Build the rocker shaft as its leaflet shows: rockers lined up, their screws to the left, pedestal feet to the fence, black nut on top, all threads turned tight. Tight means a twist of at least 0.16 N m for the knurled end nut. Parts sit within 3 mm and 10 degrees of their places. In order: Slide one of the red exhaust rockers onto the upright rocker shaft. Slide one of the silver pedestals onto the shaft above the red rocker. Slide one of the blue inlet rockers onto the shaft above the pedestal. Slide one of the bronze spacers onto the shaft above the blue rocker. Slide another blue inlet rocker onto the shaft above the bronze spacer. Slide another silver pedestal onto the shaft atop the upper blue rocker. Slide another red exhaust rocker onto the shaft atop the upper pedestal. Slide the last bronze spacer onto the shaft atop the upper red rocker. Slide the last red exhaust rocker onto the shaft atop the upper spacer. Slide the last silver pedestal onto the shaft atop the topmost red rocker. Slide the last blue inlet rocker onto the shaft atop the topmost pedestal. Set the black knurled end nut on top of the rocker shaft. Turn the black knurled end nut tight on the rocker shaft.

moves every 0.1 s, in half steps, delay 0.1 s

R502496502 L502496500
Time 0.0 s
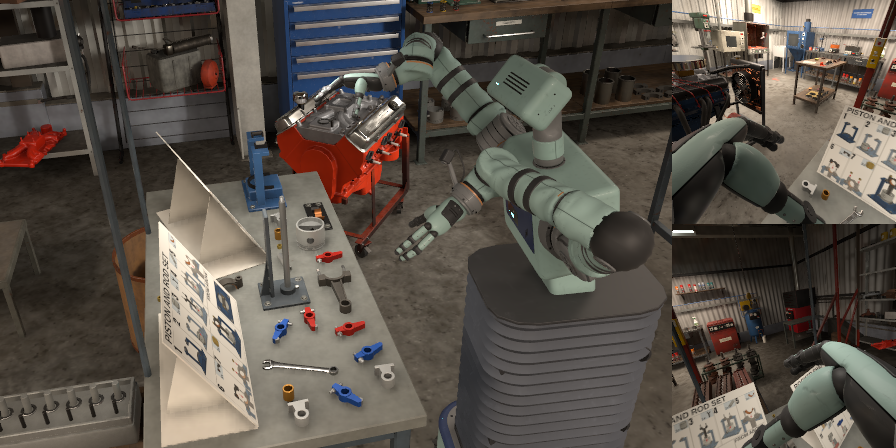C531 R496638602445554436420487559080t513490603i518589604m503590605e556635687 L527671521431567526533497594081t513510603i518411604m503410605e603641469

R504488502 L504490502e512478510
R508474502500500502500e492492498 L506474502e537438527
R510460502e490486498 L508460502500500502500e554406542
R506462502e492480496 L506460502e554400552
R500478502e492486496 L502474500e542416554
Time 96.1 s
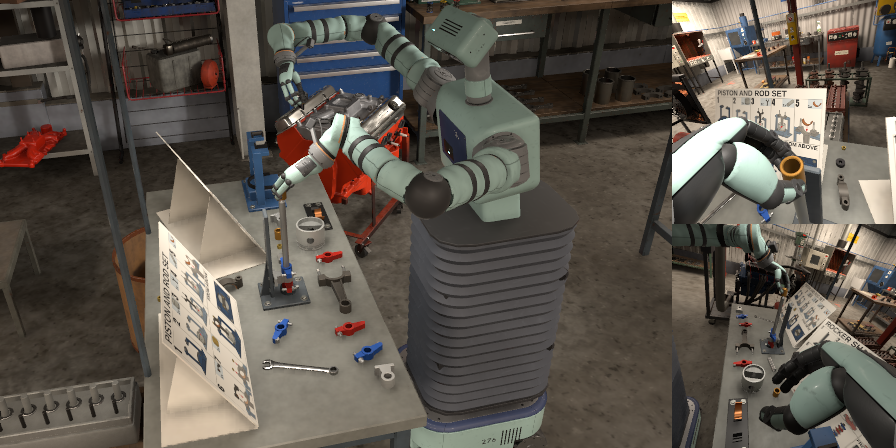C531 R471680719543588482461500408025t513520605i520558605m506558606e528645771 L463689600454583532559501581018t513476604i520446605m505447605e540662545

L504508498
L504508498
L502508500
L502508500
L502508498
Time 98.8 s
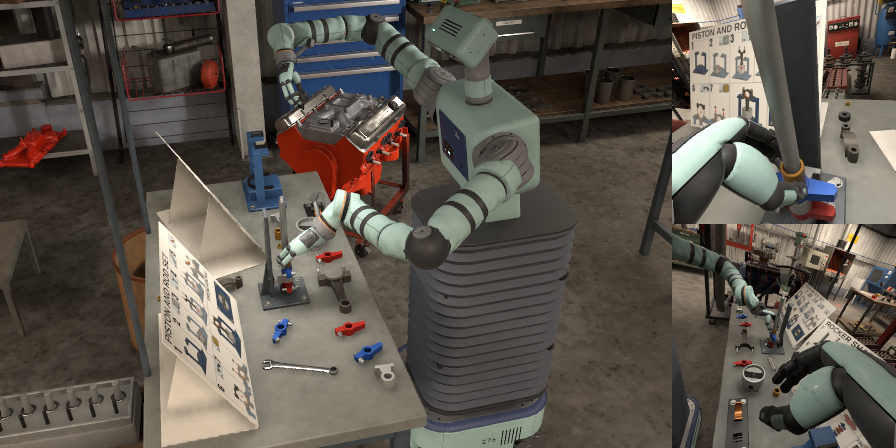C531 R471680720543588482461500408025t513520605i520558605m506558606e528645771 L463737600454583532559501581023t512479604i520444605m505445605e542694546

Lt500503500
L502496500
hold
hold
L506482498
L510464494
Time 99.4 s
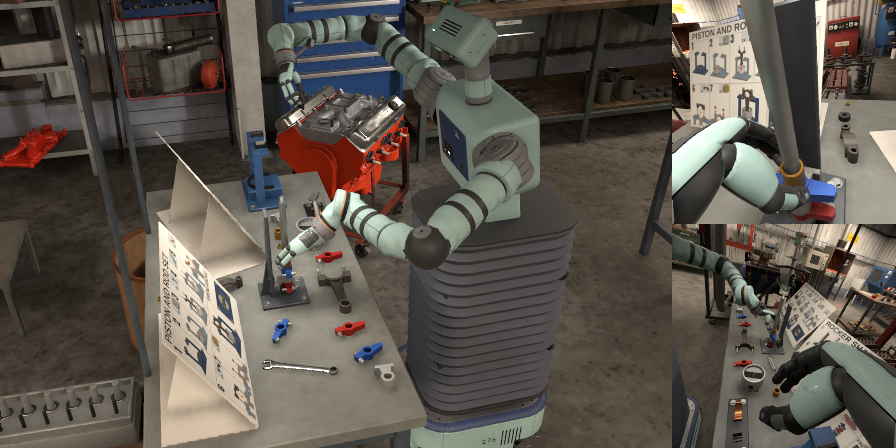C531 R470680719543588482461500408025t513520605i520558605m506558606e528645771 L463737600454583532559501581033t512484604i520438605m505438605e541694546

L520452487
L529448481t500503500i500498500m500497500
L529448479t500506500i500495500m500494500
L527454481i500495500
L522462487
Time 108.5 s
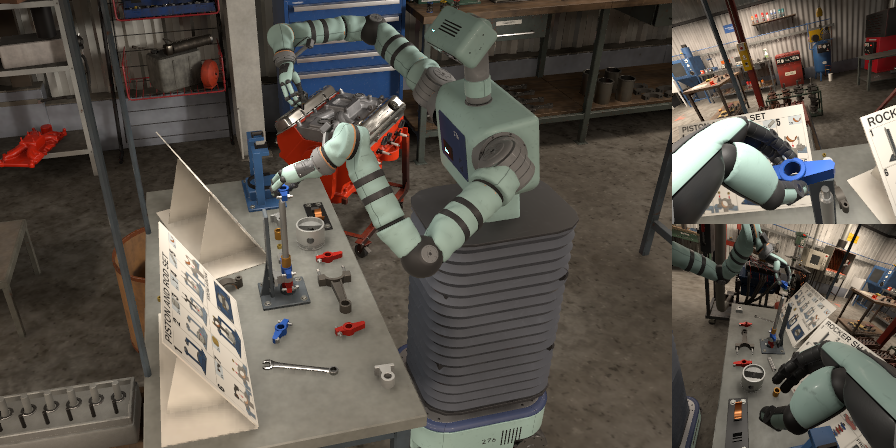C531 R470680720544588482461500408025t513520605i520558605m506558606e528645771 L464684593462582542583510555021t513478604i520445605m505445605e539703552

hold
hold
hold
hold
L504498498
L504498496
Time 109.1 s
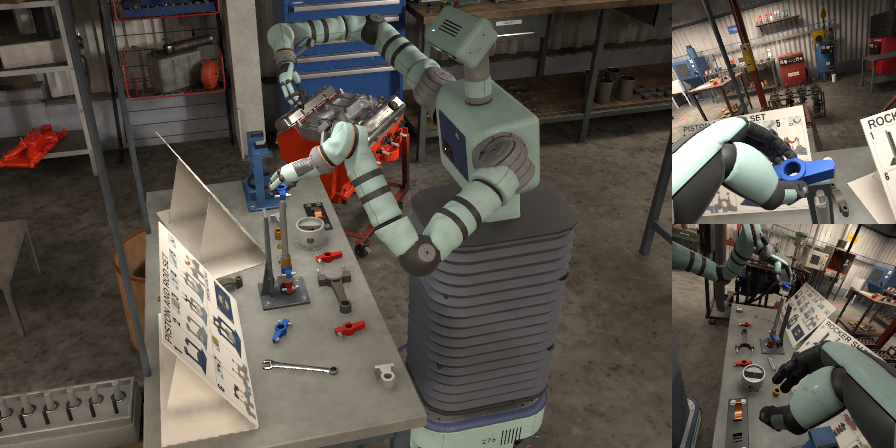C531 R470680719543588482461500408025t513520605i520558605m506558606e528645771 L463684594461582541582511556021t513478604i520445605m505445605e539704553

hold
hold
hold
L502498502500500498500
L502500506
L502500508502500498500
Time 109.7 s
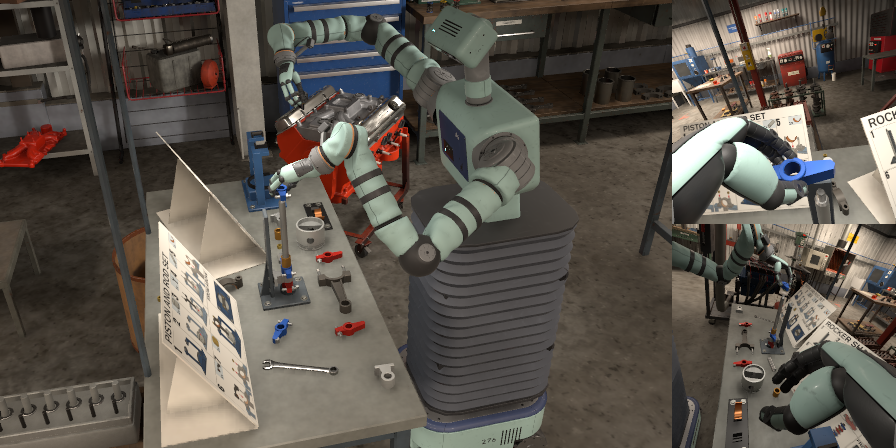C531 R471680719543588482461500408025t513520605i520558605m506558606e528645771 L463684594461583541582510556021t513478604i520445605m505445605e539704553

L502500510
L502500510500500498500
L502500510
L500500510500500498500
L500500508t503481494m499509497
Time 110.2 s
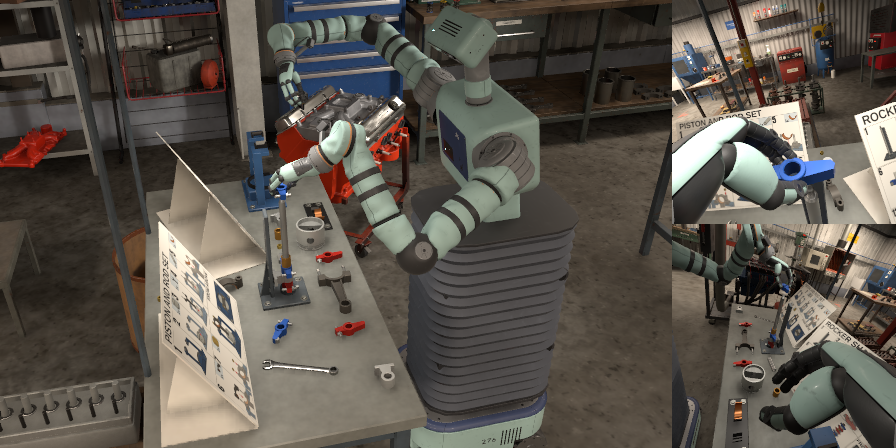C531 R471680719543588482461500408025t513520605i520558605m506558606e528645771 L463685597463583542582509556021t513478604i520445605m505445605e538703554

L502500508500502498500
L502502510
L502502510500500498500
L502502506
L502504502
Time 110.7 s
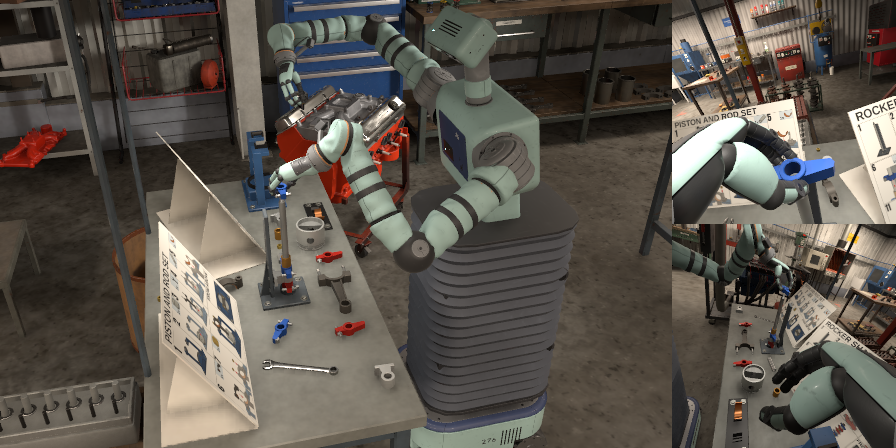C531 R470680719543588482461500408025t513520605i520558605m506558606e528645771 L463687600465584541583507556021t514479604i520445605m505445605e536703556

L502506500502500500500
L504506498
L504508498
L504508498
L504508500
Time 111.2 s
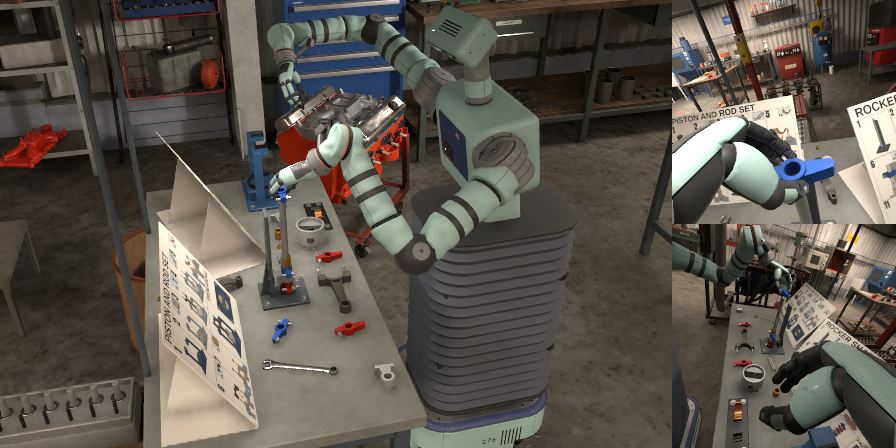C531 R471680719543588482461500408025t513520605i520558605m506558606e528645771 L463689600465584542583507556021t514479604i520445605m505445605e537705556

L502508500
L502508498
L504508498
L504508500
L502506500
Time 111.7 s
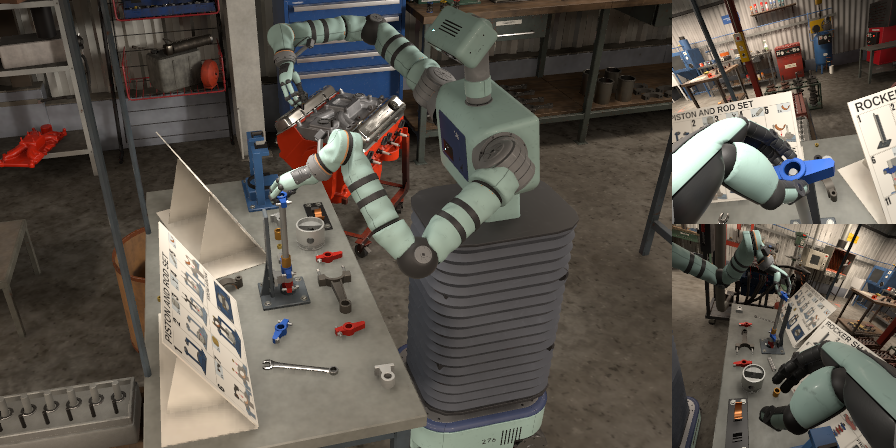C531 R470680719543588482461500408025t513520605i520558605m506558606e528645771 L463693600465584542583507556021t514479604i520445605m505445605e538707556

L502506500t501481494m500508498
L504508500
hold
L502500498
hold
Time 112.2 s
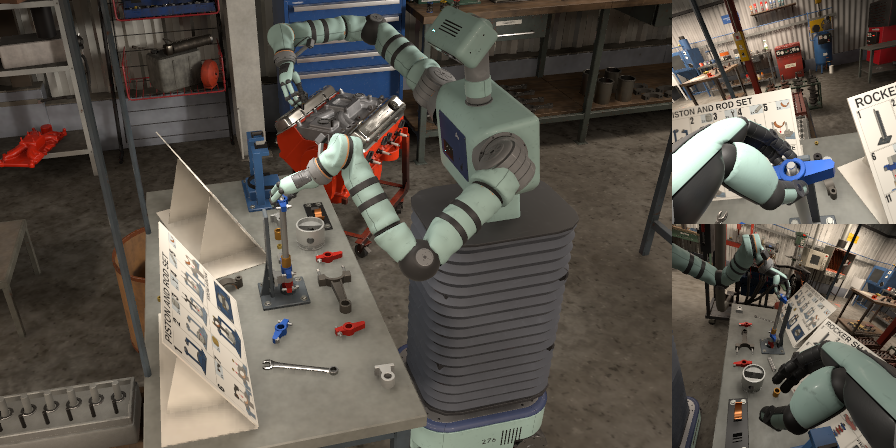C531 R471680719543588482461500408025t513520605i520558605m506558606e528645771 L463695600465584542583507556021t513478604i520445605m505445606e539709556

hold
L504516500
L504538500
L502558500
L502574498
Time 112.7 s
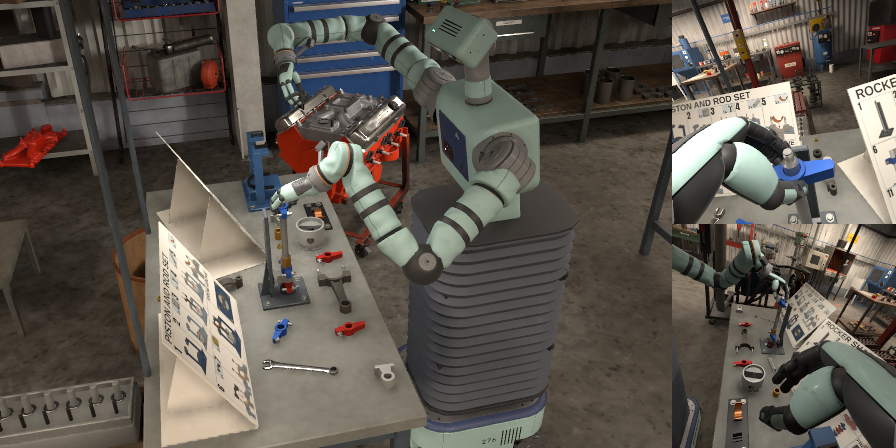C531 R470680719543588482461500408025t513520605i520558605m506558606e528645771 L463701600465584542583507556021t513478604i520445605m505445606e541712556

L504582498
L504582500
L502576500
L502566500
L504550498
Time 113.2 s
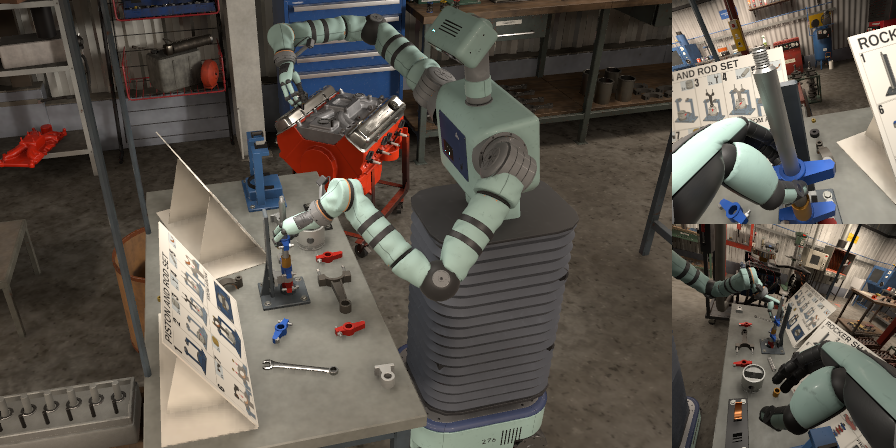C531 R471680719543588482461500408025t513520605i520558605m506558606e528645771 L463724600465584542583507556021t513478604i520445605m505445606e551724557

L502536500t501485496i499508498m500507497
L502518500t500495499i499503499m500502499
Lt500501500i500499500m500499500
Lt500501500i500499500m500499500
L502498498t500502500i500498500m500498500
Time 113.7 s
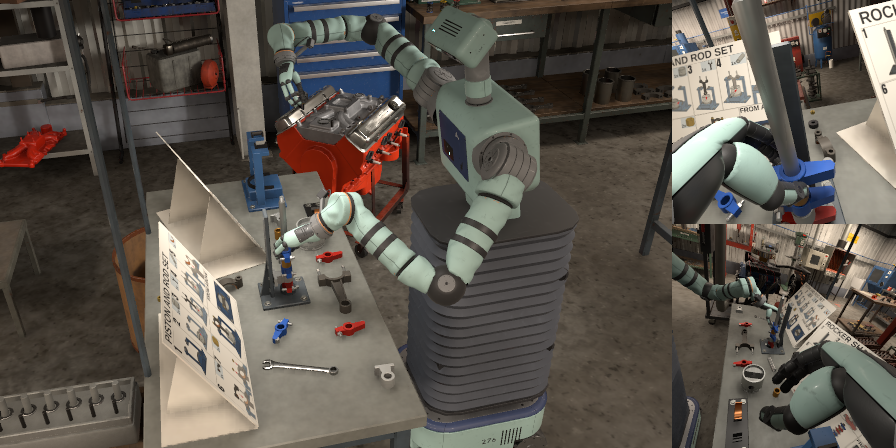C531 R471680719543588482461500408025t513520605i520558605m506558606e528645771 L463731600465584542583507556024t513480605i520444606m505444606e555727558

Lt500502500i500498500m500498500
Lt500505500i500494500m500493500
hold
Lt500502500m500496500
hold
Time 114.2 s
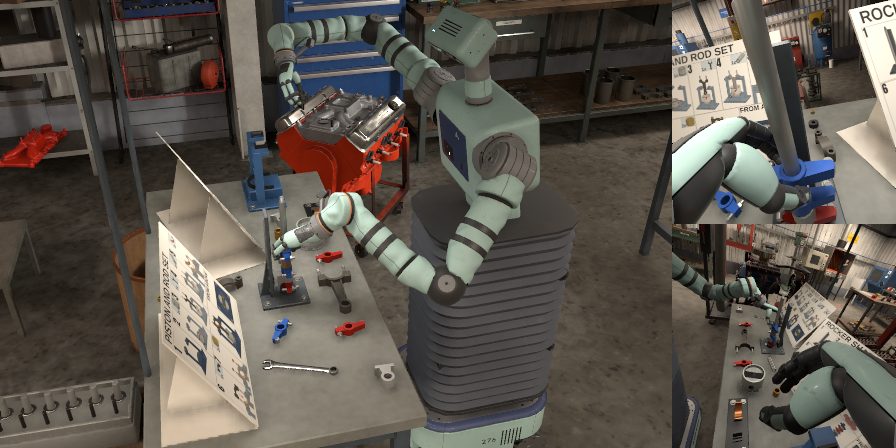C531 R471680719543588482461500408025t513520605i520558605m506558606e528645771 L463731600465584542583507556035t513485605i520438606m505437606e555727558

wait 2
L506482498
L508464494
L515452483
L521446475t500502500i500498500m501498500
L523446473t500505500i499495500m501495500
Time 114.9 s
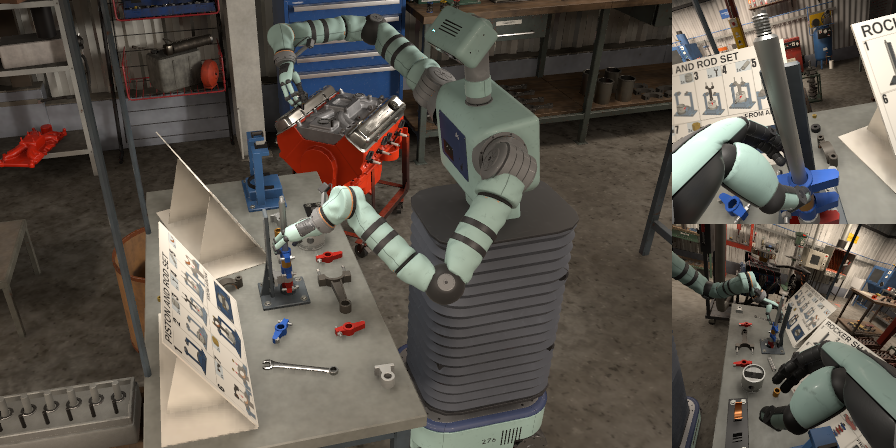C531 R470680720544588482461500408025t513520605i520558605m506558606e528645771 L464725598465584542583507556035t513484605i520437606m505437606e554725556

L521452477
L517462481
L513470485
L508482492
hold
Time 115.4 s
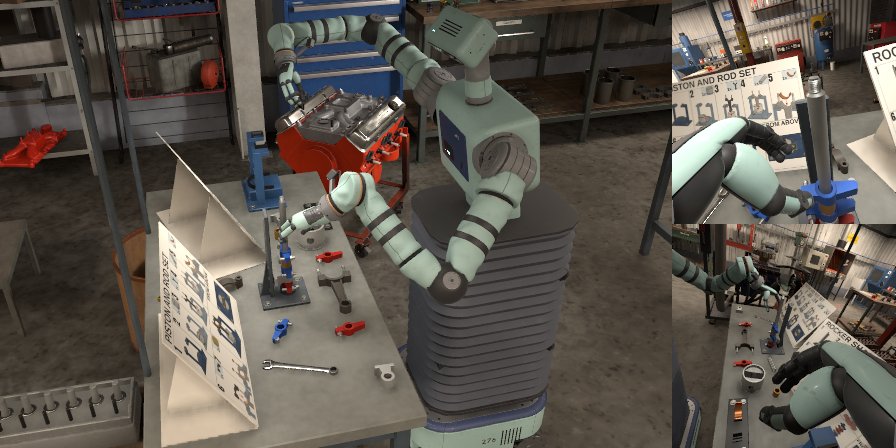C531 R471680719543588482461500408025t513520605i520558605m506558606e528645771 L469714593465584542583507556044t513489605i520432606m506432606e554721551

hold
hold
hold
L498500494500498502500e502496496
L491506484502494504500e508492488
L487514473506490506500e515492481
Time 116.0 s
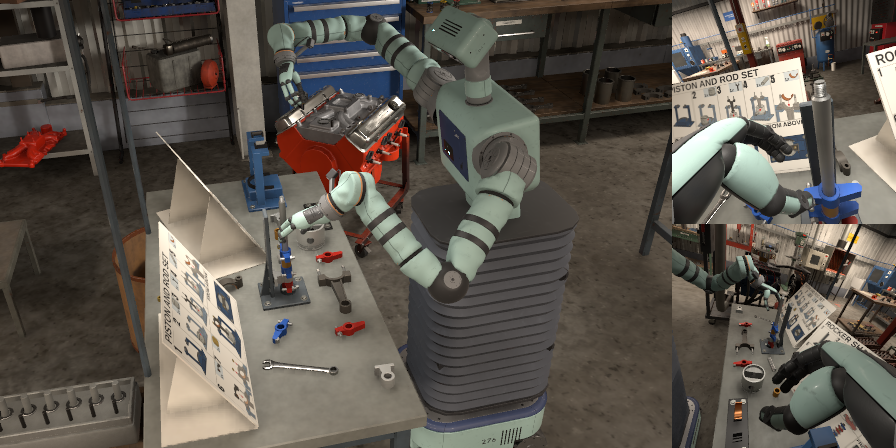C531 R471680719543588482461500408025t513520605i520558605m506558606e528645771 L468714592464583542582507557044t513489605i520432606m506432606e555720550

L480520459506488510500e523490475
L476526445507488514500e531486469
L475530433505486518500e537482463
L479532421503488522500e542476460
L484534409499492524500e548472458
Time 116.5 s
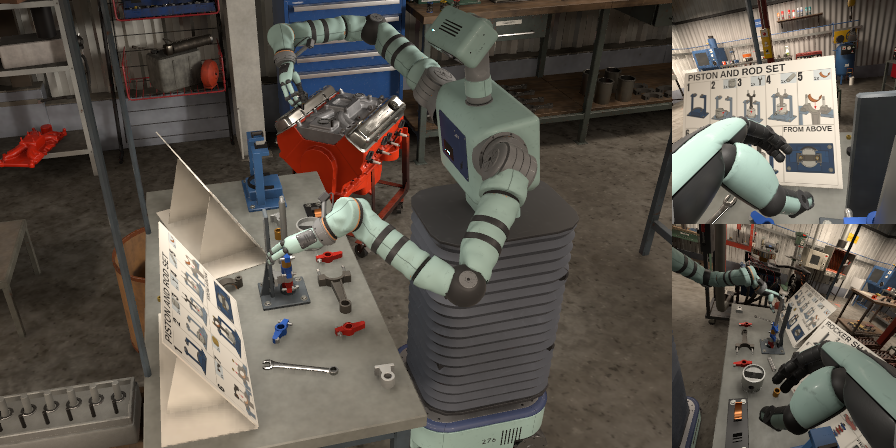C531 R471680719543588482461500408025t513520605i520558605m506558606e528645771 L461721577449576541574513566045t513489605i520432606m506432606e562716542

L494534400495496524500e550466458
L508536398491504524500e554460458
L524536399487512523500e556454460
L540538402485520515500e555450466
L558542410486526507500e553446470
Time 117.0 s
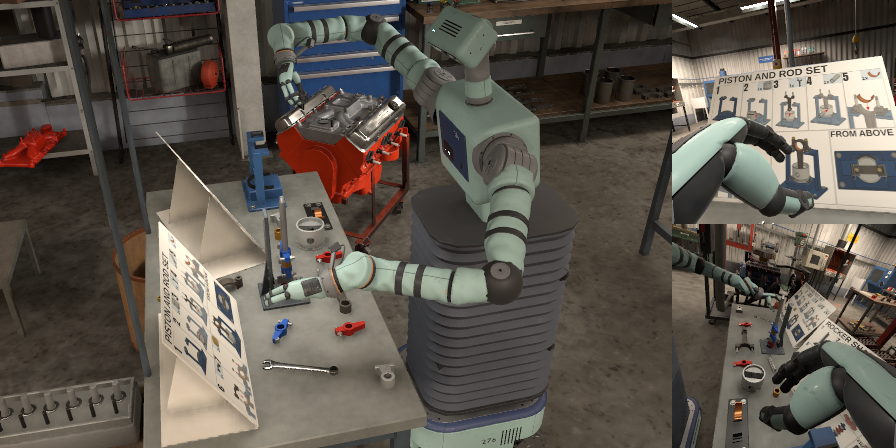C531 R471680719543588482461500408025t513520605i520558605m506558606e528645771 L462731550436567538571534561045t513489605i519432606m506432606e577705530

L577544417486530499500e549442474
L593544424488534488500e547442480
L607540428491536480500e539438484
L617538433495532472500e534438489
L618528441499528470500e528444493
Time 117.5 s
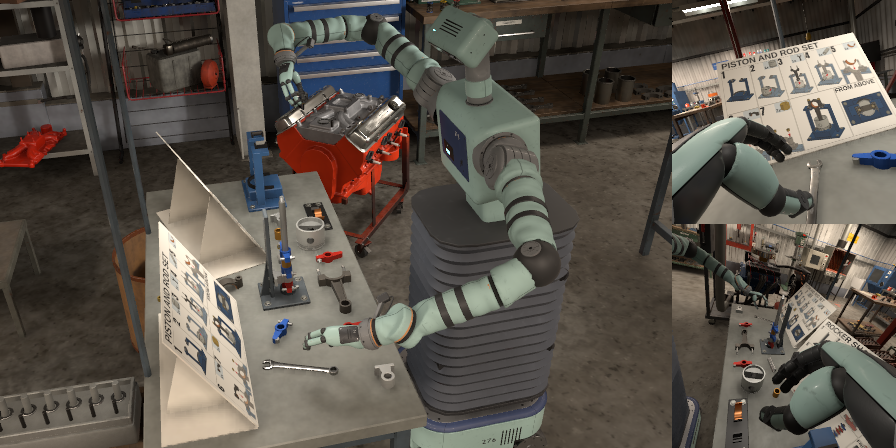C531 R471680719543588482461500408025t513520605i520558605m506558606e528645771 L487745527456577546589532532045t513489605i519432606m506432606e592689523

L614520447501524468500
L604512456503518468500
L589502464503514472500
L569498475503510478500
L545496484503506484500
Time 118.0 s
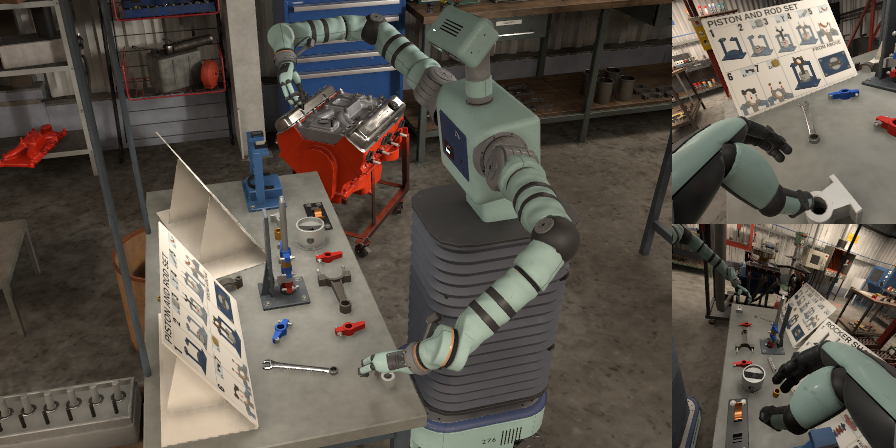C531 R471680719543588482461500408025t513520605i520558605m506558606e528645771 L517750514487584552599505515045t513489605i519432606m506432606e598675522

L522496495
L506496500
hold
hold
hold
hold
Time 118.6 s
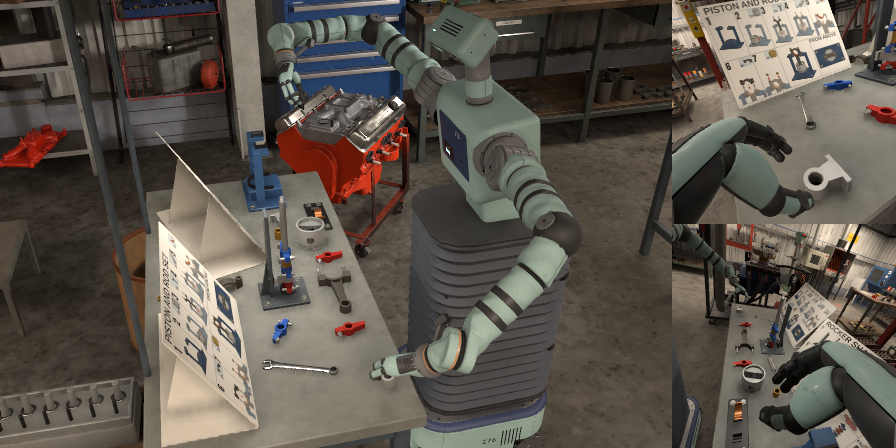C531 R471680719543588482461500408025t513520605i520558605m506558606e528645771 L521750513493584553599500514045t513489605i519432606m506432606e599673523

hold
L500496504
hold
hold
L502496502
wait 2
L500502508
L499508516500498500500
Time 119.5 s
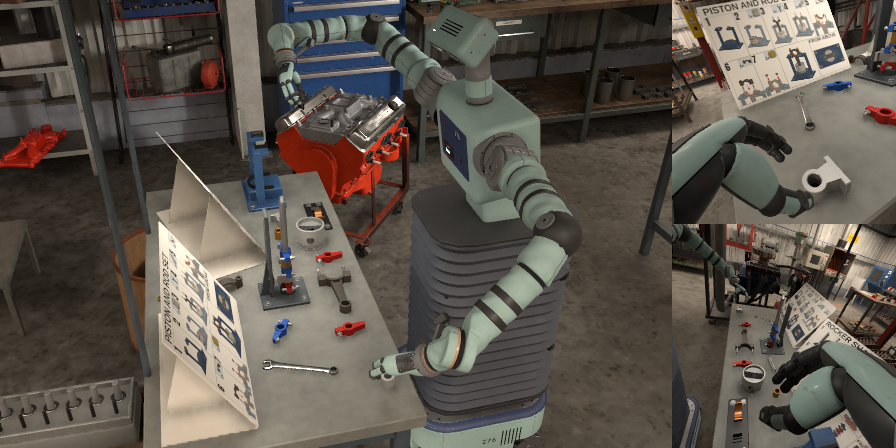C531 R471680719543588482461500408025t513520605i520558605m506558606e528645771 L521749513493584553599500514045t513489605i519432606m506432606e599673523

L499516524500496500500
L499524526500496500500
L499528520
L500528512
L502524504
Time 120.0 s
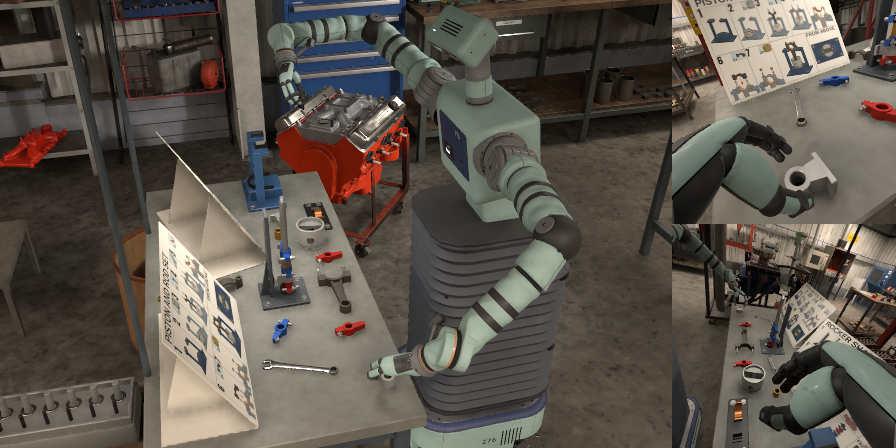C531 R471680719543588482461500408025t513520605i520558605m506558606e528645771 L520755519491584553599500516045t513489605i519432606m506432606e599675523

L502518502
L502508502
L502500502
hold
hold
Lt500496500i501502500m500503500
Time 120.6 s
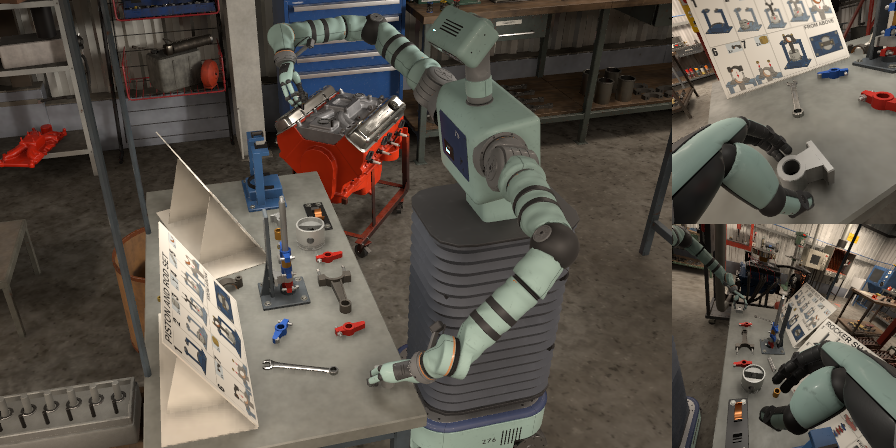C531 R471680719543588482461500408025t513520605i520558605m506558606e528645771 L520760519491584553599500516045t513489605i519432606m506432606e598679522

Lt500494500i501505500m500506500
Lt500494500
Lt500495500i500506500m500506500
Lt500496500i500506500m500506500
Lt500496500i500506500m500506500
Lt500496500i500507500m500506500
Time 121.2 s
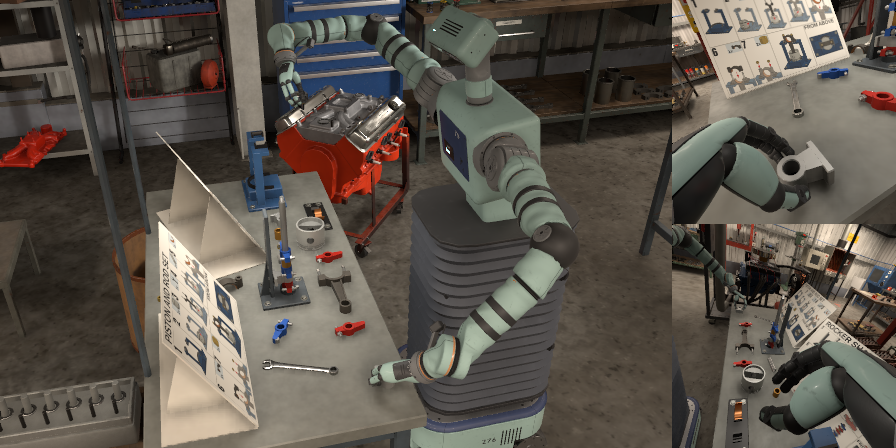C531 R471680719543588482461500408025t513520605i520558605m506558606e528645771 L520760519491584553599500516031t513482605i520439606m506440606e598679522

Lt500496500i500507500m500502500
Lt500501500i500505500m500501499
Lt500493499i499503499m499505498
Lt501486497i498506498m499508497
Lt501484496
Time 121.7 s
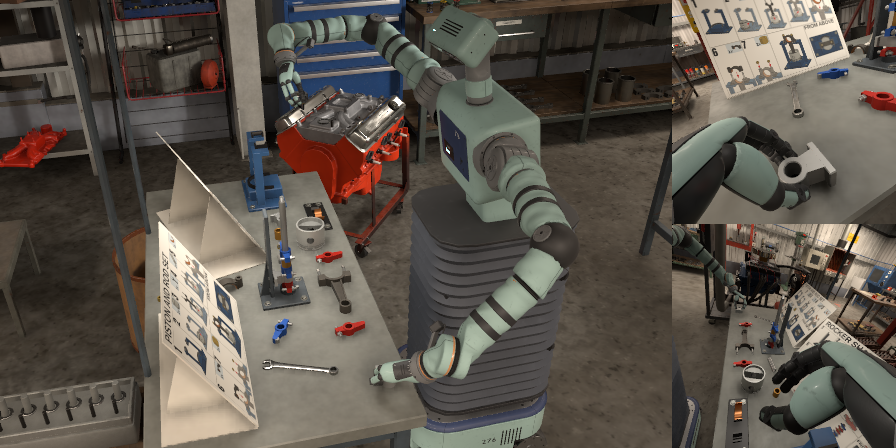C531 R471680719543588482461500408025t513520605i520558605m506558606e528645771 L520760519491584553599500516026t513482605i521445606m506443606e598679522

L502494500t501486496m500506498
L500476502t501485496i499507498m500507498
L500454504
L498452506500510504500m500508498
L494460512500524508500t501483495i499509497m500509497
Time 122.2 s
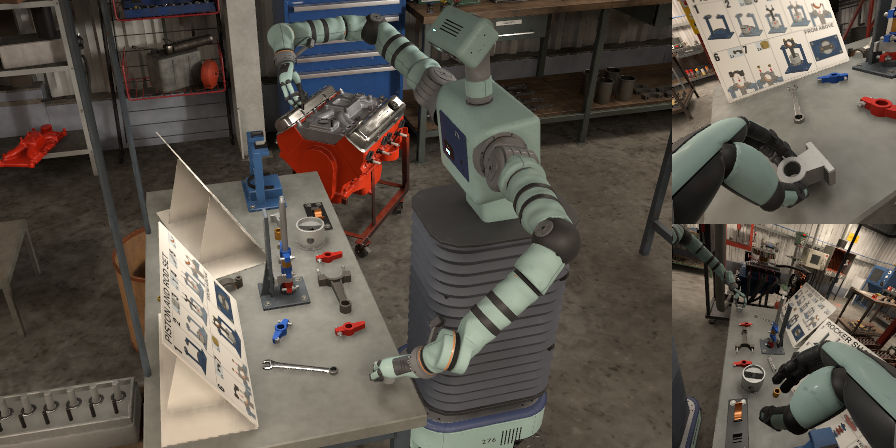C531 R471680719543588482461500408025t513520605i520558605m506558606e528645771 L520755519491584553599500516024t513480604i520445606m505444606e599675523

L492468512500532510500t501481495
L490472512500534512500i499509497m500510496
L493474514500534512500
L493474514498534512500
L491474516498534512500
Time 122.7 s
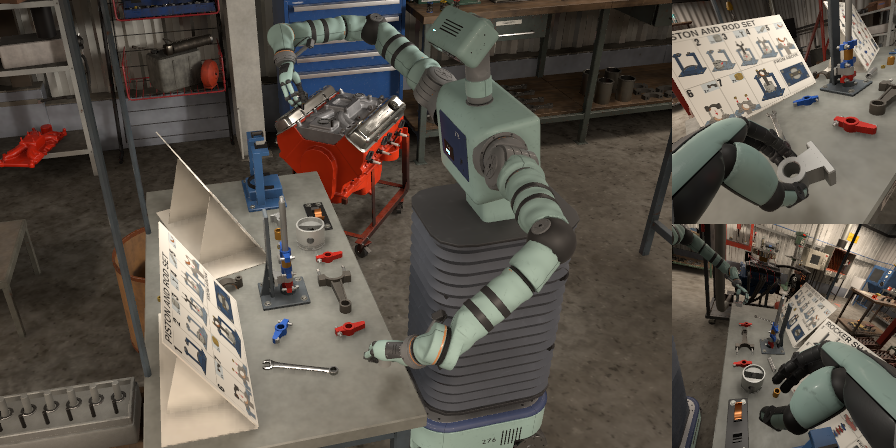C531 R471680719543588482461500408025t513520605i520558605m506558606e528645771 L517747523499584554599509488023t512480604i520445605m506445606e596676522

L491474516496534510500
L491474516496534510500
L491474518496532510500
L491476518496532510500
L491476518494534510500
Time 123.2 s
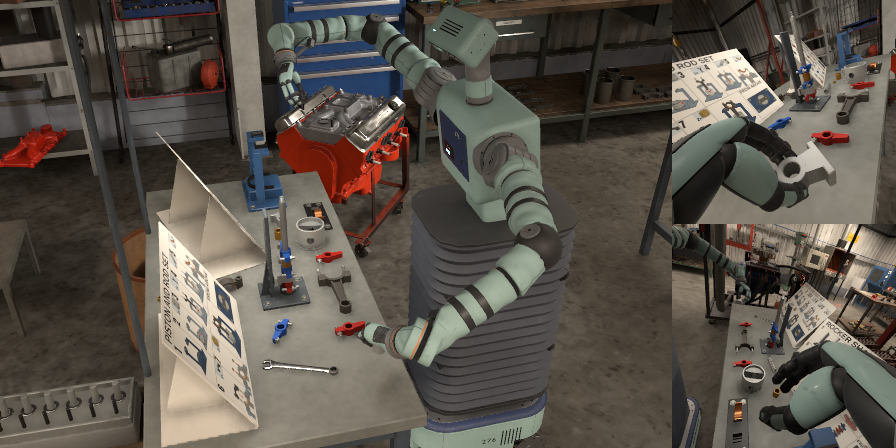C531 R471680719543588482461500408025t513520605i520558605m506558606e528645771 L515741527507586551588519456023t512480604i520445605m506445606e590679523

L491476518494534510500
L491474518492534510500
L489474520492534510500
L491474520492534508500
L491474520492534508500
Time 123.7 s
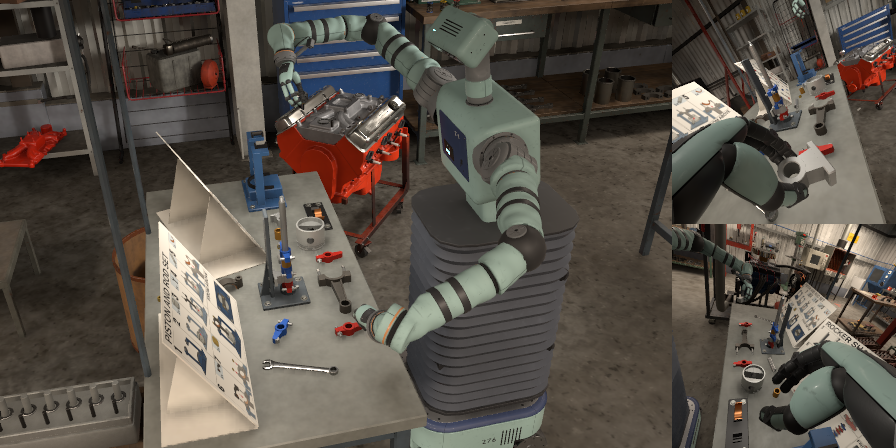C531 R471680719543588482461500408025t513520605i520558605m506558606e528645771 L512735531514590542567523429023t512480604i520445605m506445606e582680523

L491474520492534508500
L491474520490534510500
L491476522488534510500
L491476522490532508500
L489474520490532506500t503481495m499509497
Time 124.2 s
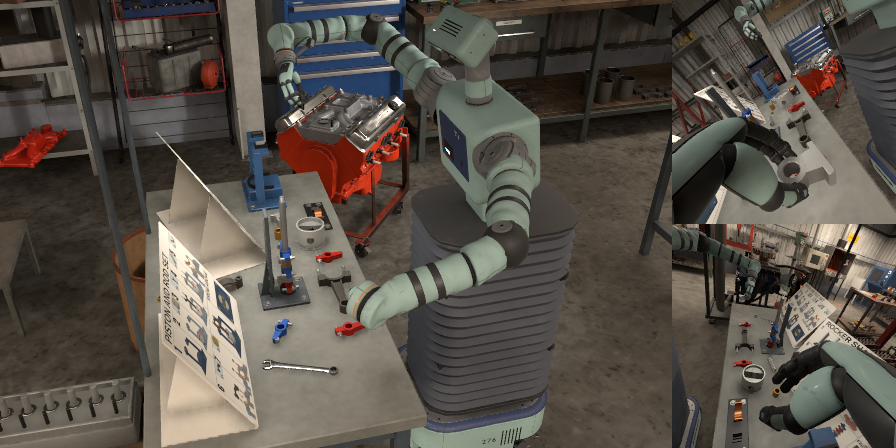C531 R471680719543588482461500408025t513520605i520558605m506558606e528645771 L509729536517595528537520409023t512480604i520445605m506445606e575678525

L491474520488534506500
L491476522488532508500
L491476522488532508500
L491474522486534509500
L491474522486532507500
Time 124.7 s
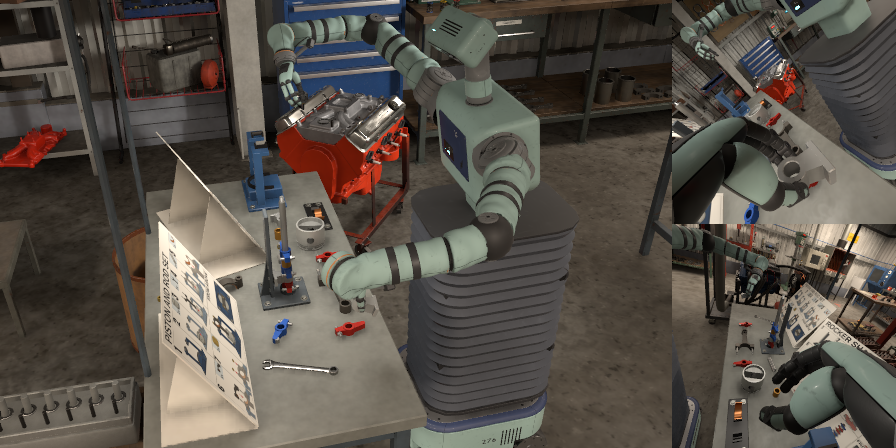C531 R471680719543588482461500408025t513520605i520558605m506558606e528645771 L505724541516598512506511401023t513480605i520445605m505445606e567675527

L491476522486532507500
L491476522486532507500
L491476524486532505500
L491476522486532505500
L491478522486530505500
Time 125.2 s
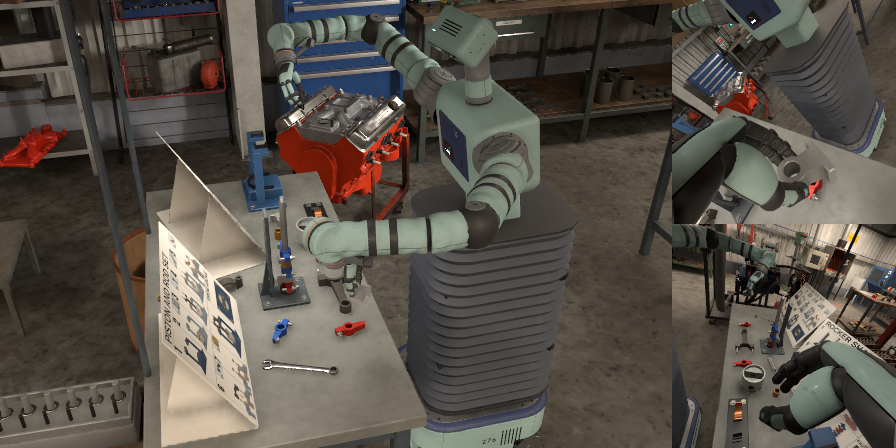C531 R471680719543588482461500408025t513520605i520558605m506558606e528645771 L502718547511599494474497404023t513480605i520445605m505445606e560670530

L495484514492520504500
hold
hold
L504498500t501480495
L502496502498500500500
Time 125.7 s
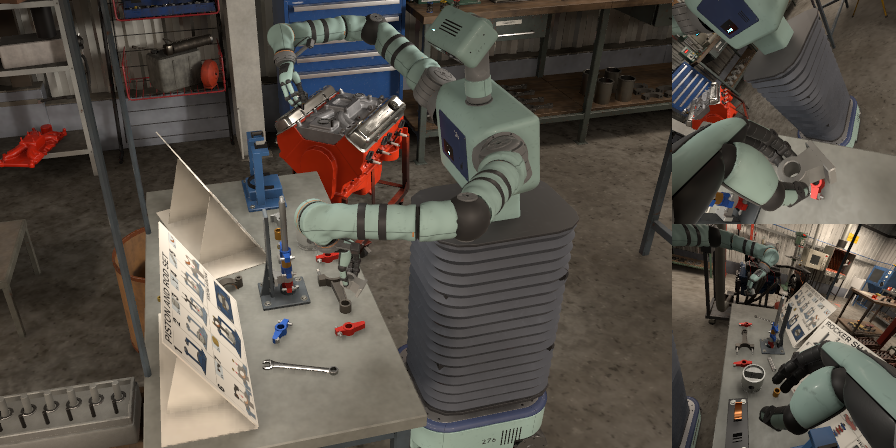C531 R471680719543588482461500408025t513520605i520558605m506558606e528645771 L500715550507599486460490409023t513480605i520445605m505445606e557667532

L498490510492512502500
L493482520488526504500
L491476524486532503500
L491476524484532503500
L491478522484532505500
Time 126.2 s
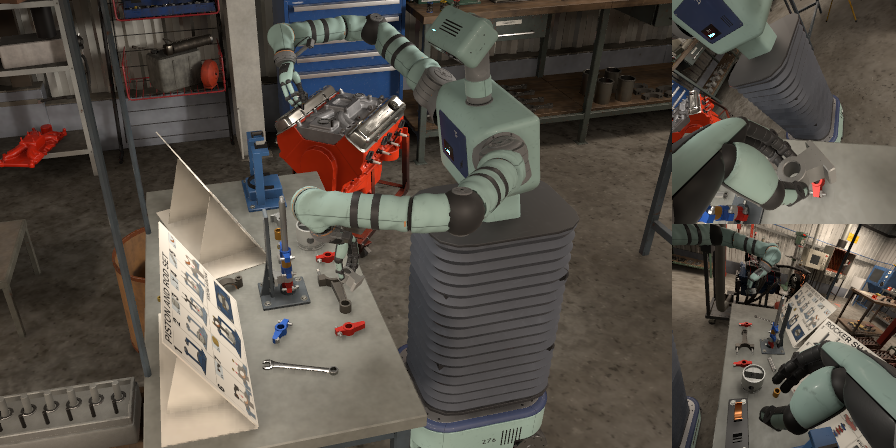C531 R471680719543588482461500408025t513520605i520558605m506558606e528645771 L498712553502597478446482418023t513480605i520445605m505444606e554664534

L491478522484532505500
L491478522484532503500
L491478524484532501500
L491478524484532501500
L491480524484532503500
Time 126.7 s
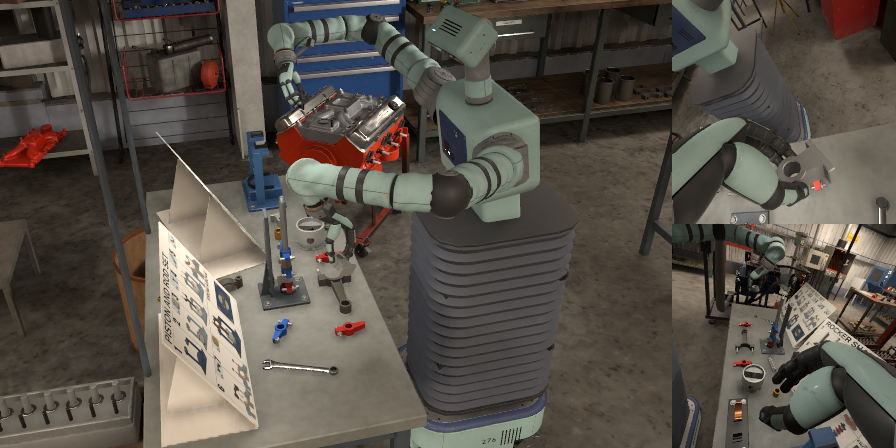C531 R471680719543588482461500408025t513520605i520558605m506558606e528645771 L494706559490593464424469443023t513480605i520445605m505444606e548657539

L491480524484532503500
L489480524484532501500
L489482524484532499500
L491482522484532499500t500481494i498510497
L491480522486532501500
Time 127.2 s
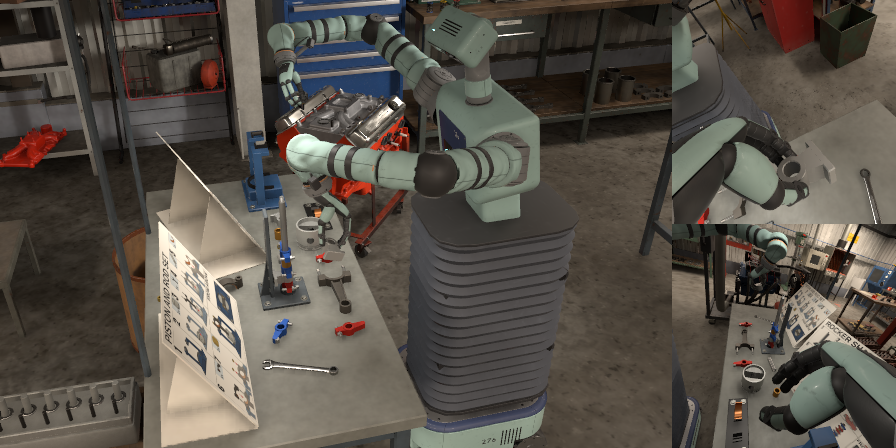C531 R471680719543588482461500408025t513520605i520558605m506558606e528645771 L490701565476586455411462474023t513480605i520445605m505444606e542650547

L489480524486532499500
L489482524484532499500
L489484524486532499500
L489484522486532497500
L489482522486532497500
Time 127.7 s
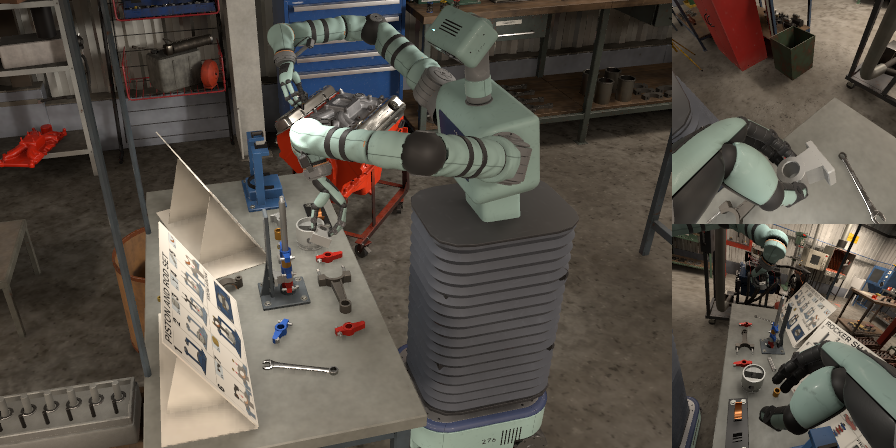C531 R471680719543588482461500408025t513520605i520558605m506558606e528645771 L486697572463580453408462509023t512480604i520445605m505444606e538643555

L489482522486532497500
L489482524488534494500
L489484522488534494500
L489484522488532494500
L487484523488532494500
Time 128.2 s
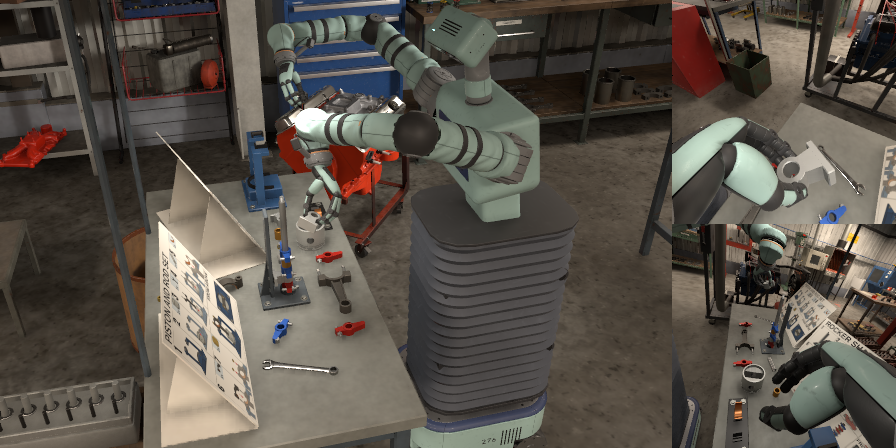C531 R470680720543588482461500408025t513520605i520558605m506558606e528645771 L482693579452576457414470542023t512480604i520445605m505444606e535637563

L487484523488534494500
L489484522490534492500
L489484522492532492500
L487484523492532490500e495496516
L487484523492534490500e497494516
